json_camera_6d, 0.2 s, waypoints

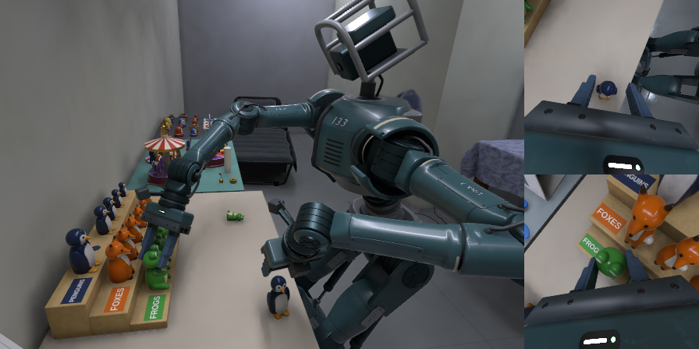R -247 191 742, -29 94 -16, -88 -20 44, 48. L 38 198 697, -22 55 80, 93 -12 34, 55. Base. Camera 558, 3 -92 -38
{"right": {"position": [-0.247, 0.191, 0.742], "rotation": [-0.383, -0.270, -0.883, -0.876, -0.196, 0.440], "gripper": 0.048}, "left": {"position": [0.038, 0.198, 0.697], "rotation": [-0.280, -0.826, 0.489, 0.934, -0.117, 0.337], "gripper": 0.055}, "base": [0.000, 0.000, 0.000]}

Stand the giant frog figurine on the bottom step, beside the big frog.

{"right": {"position": [-0.247, 0.193, 0.743], "rotation": [-0.383, -0.271, -0.883, -0.876, -0.196, 0.440], "gripper": 0.065}, "left": {"position": [0.039, 0.198, 0.697], "rotation": [-0.280, -0.826, 0.489, 0.934, -0.116, 0.337], "gripper": 0.055}, "base": [0.000, 0.000, 0.000]}
